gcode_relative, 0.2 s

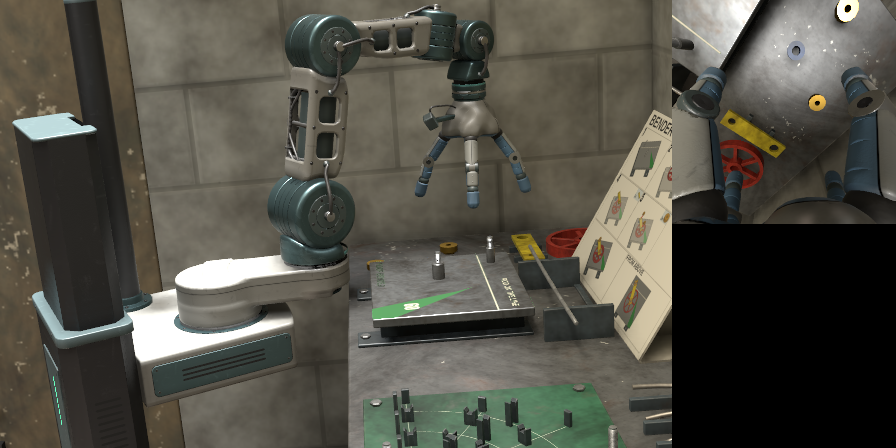R 548 -23 139, -1 1 -100, 53 85 0, 160, tips 0 -93 158, 93 0 158, 0 93 158, -93 0 158. Base. Camera -379 -1489 572, 39 88 -27, 90 -43 -9

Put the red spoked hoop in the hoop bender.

G91 G1 X45.6 Y-19.4 Z-18.1 A-0.2 B-0.3 C-9.5 S160.4
